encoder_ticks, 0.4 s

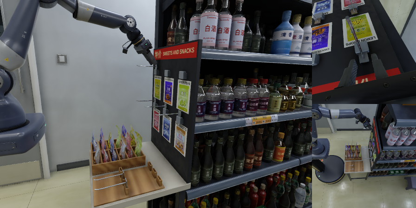R joints -11 33 62 -6 45 9, 700 114 1222, 64 6 -77, -9 100 0, 34. Torso joints 583. Camera 370 -758 1203, 37 90 -22, 93 -37 3
1918,2428,2758,1984,2557,2151,34,583

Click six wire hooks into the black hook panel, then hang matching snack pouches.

1910,2373,2837,1974,2535,2167,34,583
